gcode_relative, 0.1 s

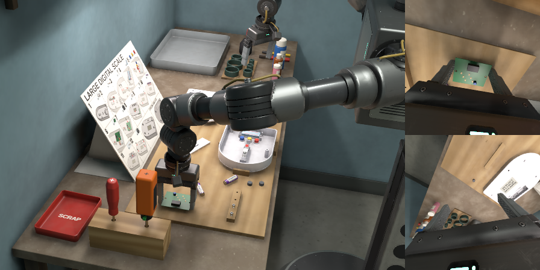R 450 -291 199, 11 -9 -99, 64 77 0, 110. L 571 359 29, 0 0 -100, 100 1 0, 78. Base. Camera 311 1420 936, 16 -83 -53, -98 -21 5

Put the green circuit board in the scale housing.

T2 G91 G1 X0.1 Y0.0 Z4.8 A0.0 B0.0 C0.0 S67.9
